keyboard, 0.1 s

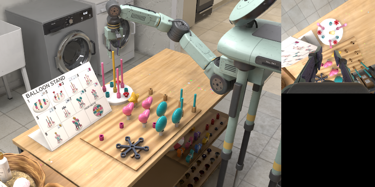R -145 757 1580, -3 100 5, 92 1 39, 36. Base. Camera 1068, 0 54 84, 100 1 0

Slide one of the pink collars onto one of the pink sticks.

> d4 f15 s21 i2 q1 j1
